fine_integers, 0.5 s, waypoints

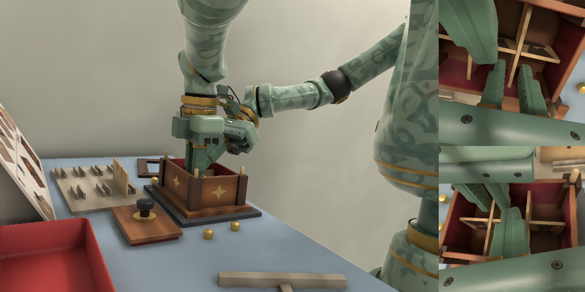R 436 213 75, 21 76 -62, 96 -27 0, 0. L 426 255 58, 0 0 -100, -86 51 0, 17. Base. Camera 100 756 231, 48 -86 -18, -86 -50 9
43628,21293,7484,-19316,-14707,-9405,0,42550,25495,5792,-15598,27231,-47,1676,0,0,0

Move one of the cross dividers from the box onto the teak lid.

43647,21293,6731,-19416,-14622,-9365,17,42515,25472,5512,-15516,27235,-43,0,-3,-10,-1
